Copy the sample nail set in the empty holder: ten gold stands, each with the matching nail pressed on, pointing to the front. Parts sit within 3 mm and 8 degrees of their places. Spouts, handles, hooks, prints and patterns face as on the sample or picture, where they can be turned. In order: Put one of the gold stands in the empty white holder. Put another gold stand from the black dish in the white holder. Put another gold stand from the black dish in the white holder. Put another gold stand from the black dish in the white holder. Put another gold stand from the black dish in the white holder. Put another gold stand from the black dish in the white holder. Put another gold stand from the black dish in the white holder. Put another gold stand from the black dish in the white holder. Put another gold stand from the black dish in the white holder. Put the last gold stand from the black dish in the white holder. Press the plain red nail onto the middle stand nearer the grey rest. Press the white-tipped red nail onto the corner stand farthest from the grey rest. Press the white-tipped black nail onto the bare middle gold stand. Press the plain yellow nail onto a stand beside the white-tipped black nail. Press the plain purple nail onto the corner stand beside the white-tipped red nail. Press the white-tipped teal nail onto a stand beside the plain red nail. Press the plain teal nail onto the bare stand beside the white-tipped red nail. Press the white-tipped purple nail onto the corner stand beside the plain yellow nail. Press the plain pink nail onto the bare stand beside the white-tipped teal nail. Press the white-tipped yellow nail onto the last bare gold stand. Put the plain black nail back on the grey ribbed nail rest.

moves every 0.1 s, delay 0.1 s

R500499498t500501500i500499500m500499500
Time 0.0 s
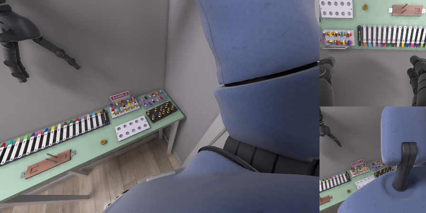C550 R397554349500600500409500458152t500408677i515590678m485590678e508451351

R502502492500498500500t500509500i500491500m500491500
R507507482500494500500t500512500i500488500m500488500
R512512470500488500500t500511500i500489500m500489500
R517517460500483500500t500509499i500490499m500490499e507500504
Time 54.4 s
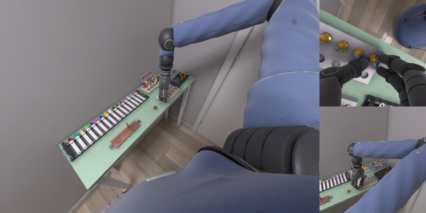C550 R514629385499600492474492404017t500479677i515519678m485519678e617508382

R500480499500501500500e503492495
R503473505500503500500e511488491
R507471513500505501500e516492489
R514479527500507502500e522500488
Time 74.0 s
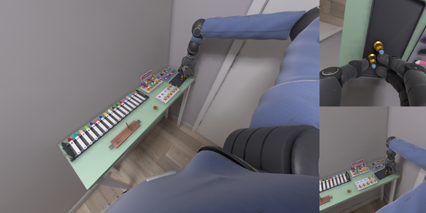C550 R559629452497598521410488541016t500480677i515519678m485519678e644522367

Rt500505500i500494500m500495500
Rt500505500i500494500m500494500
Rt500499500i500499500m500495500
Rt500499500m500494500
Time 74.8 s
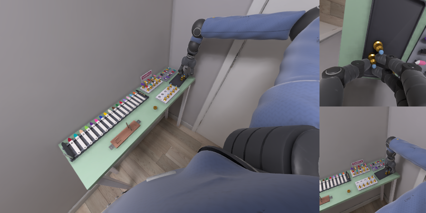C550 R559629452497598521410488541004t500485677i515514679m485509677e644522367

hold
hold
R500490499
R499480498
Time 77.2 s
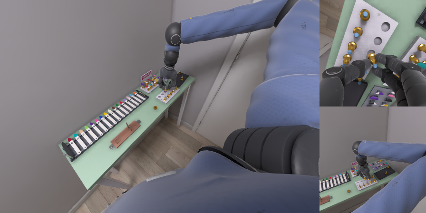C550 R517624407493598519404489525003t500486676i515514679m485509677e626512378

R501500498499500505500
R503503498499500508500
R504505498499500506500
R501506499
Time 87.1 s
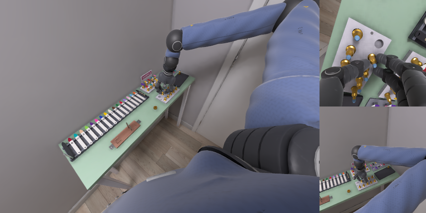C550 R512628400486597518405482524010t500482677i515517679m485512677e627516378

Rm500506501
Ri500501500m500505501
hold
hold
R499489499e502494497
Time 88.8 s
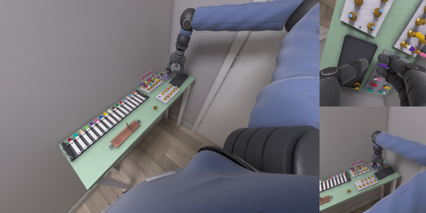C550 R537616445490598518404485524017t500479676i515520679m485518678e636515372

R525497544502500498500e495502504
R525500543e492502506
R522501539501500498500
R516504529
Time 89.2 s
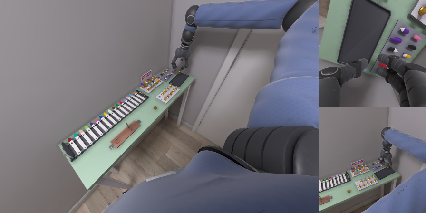C550 R547616462491598519404487524017t500479676i515520679m485518678e633515374

R510508517
R504505507502501499500
hold
hold
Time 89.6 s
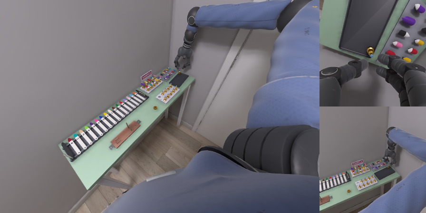C550 R551619469493598520404488525017t500479676i515520679m485518678e632516375

hold
R500506498
R500515498
R500519499
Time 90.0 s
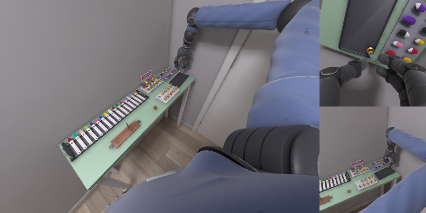C550 R551621469493598520404488525017t500479676i515520679m485518678e632517375

R499517499
R499512498e497504503
R499506499
R499501499
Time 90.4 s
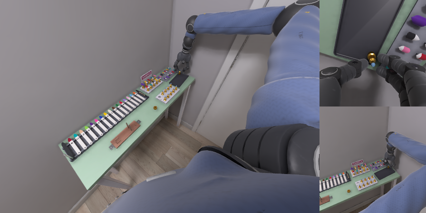C550 R551628469493598520404488525017t500479676i515520679m485518678e631519376

hold
hold
Rt500503501i500495500m500496500
Rt500504501i500494500m500495500
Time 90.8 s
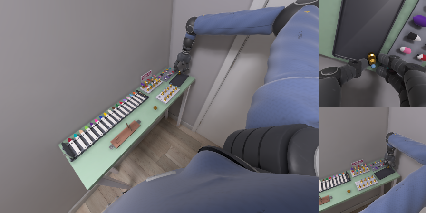C550 R551629469493598520404488525016t500480676i515519679m485518678e632519376

Ri500494500m500495500
Rt500505500i500494500m500495500
Rt500506500i500494500m500495500
Rt500501500i500498500m500495500
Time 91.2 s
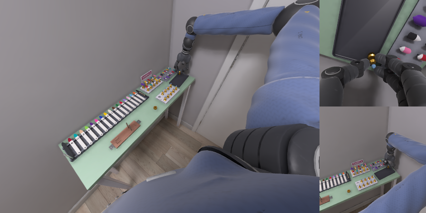C550 R551629469493598520404488525005t500484678i515513680m485511678e632519376

Rt500502499i500497499m500498500
Rt500505498i500494498m500498499
hold
Rt500506498i500494498
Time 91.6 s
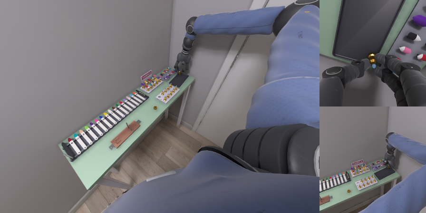C550 R551629469493598520404488525003t500485677i515513679m485509678e632519376

hold
hold
R500490498
R499479498
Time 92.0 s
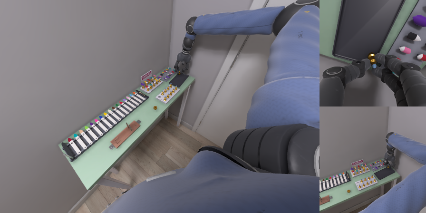C550 R551626469493598520404488525003t500485677i515513679m485508677e632519375

R496470493
R491467486
R484475473e502491496
R477487461e503494496
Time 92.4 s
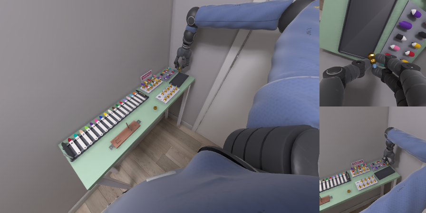C550 R547616463493598520404488525003t500485677i515513679m485508677e633515373

R473494455e502498498
R472497454e501499499
R473498455e500499500
R473499454e497499502
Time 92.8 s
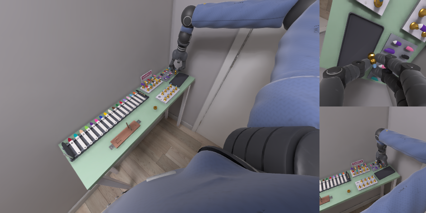C550 R536614443493598521404488525003t500485677i515513679m485508677e634513372

R472499454e495498503
R472499454e493497504
R472498454e491496505
R472498455e488495506
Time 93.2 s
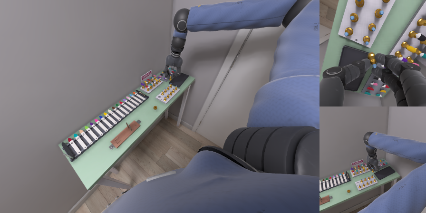C550 R523615421493598521404488525003t500485677i515513679m485508677e631510374

R472499454e486495507
R473499454e484494508
R472500454e482492509
R473503456
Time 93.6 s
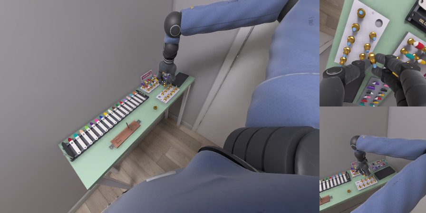C550 R511615402493598521404488525003t500485677i515513679m485508677e622506378

R479510465
R486517477
R493518488
R498515495
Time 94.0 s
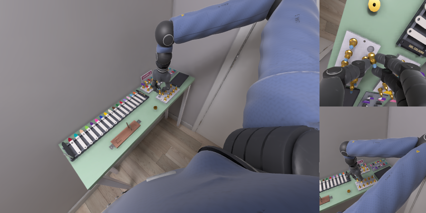C550 R506621393493598520404488525003t500485677i515513679m485508677e615507383

R500508499
hold
hold
R499498498
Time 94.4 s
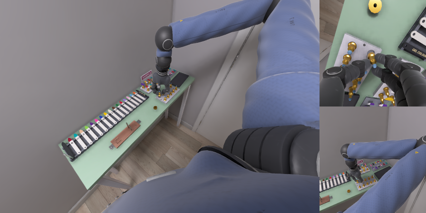C550 R506623393493598520404488525003t500485677i515513679m485508677e614509383

hold
R501501499499500503500
R502503499499500506500
R502505499e519509494
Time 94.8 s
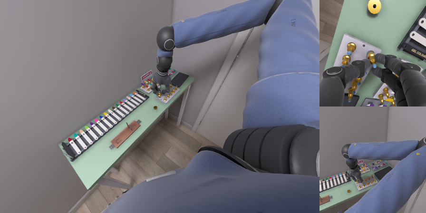C550 R507624393489598519404484525003t500485677i515513679m485508677e619511381

R500505499
R498505499500500500500
R498504499
hold
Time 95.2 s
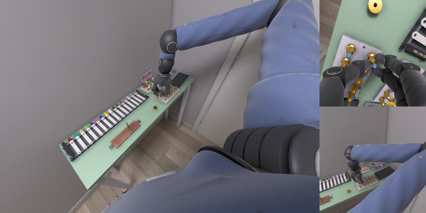C550 R506627393488597519405483525003t500485677i515513679m485508677e620512382

hold
hold
hold
R500500498t500502500i500496499
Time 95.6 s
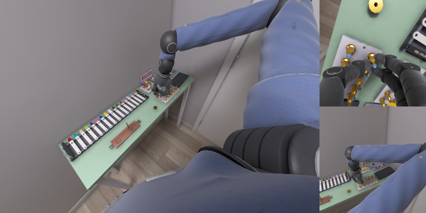C550 R506627393488597519405483525003t500485677i515513680m485508677e620513382

R500501498t500499500i500499500
R500501499t500498500i500502500m500502500
Rt500497499i500503499m500503500
Rt500497499i500504499m500505500
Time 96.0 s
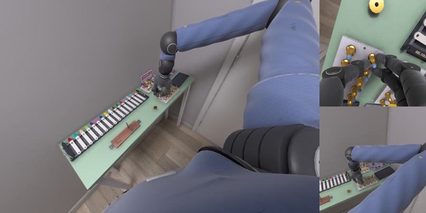C550 R507628393488597519405483525008t500483677i515516679m485510677e620513382

Rt500494499i500507499m500508500
Rt500497500i500504499m500508500
hold
Rm500503501
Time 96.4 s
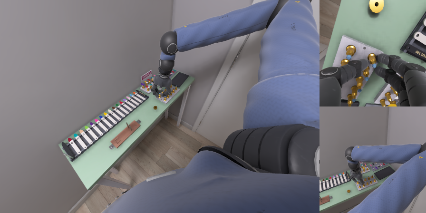C550 R507628393488597519405483525017t500479677i515520678m485518677e620513382

Ri500499500
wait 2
R499491499
R499484499500499500500
R499480498498495498500
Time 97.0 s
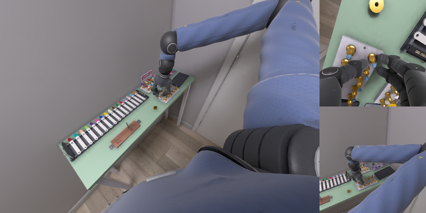C550 R506626393487597519405483525017t500479677i515519678m485519678e620512381

R499479499495491496500
R500479502492484493500e491485500
R501481504490479491500e482474500
R504484508491482491500e481471499
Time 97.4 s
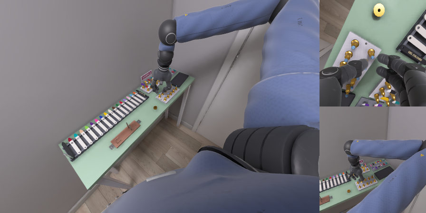C550 R507618394492599508401492508017t500479677i515519678m485519678e616504381

R507488510494488493500e487481499
R506493507497493496500e495492500
hold
hold
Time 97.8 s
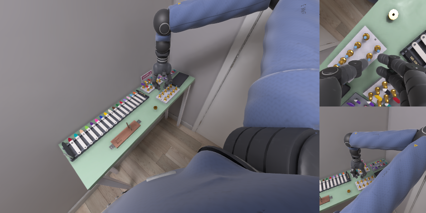C550 R510614397500600499400500492017t500479677i515519678m485519678e613498380

hold
hold
hold
Rt500497501i500503501m500504501
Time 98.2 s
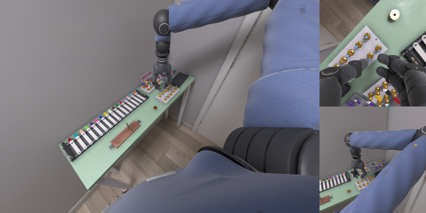C550 R510614397500600500400500492017t500479677i515519678m485519678e612498380

Rt500482505i500520505m500521505
Rt500459507i500546506m500546506
Rt500440501i500551503m500551503
Rt500449496i500549496m500549496
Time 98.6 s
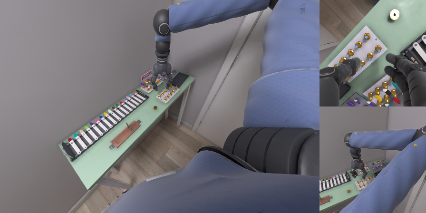C550 R509614397500600500400500492093t500442684i515557685m485558685e612498380

Ri500532493m500532493
Rt500485495i500519494m500519494
Rt500492497i500509497
hold
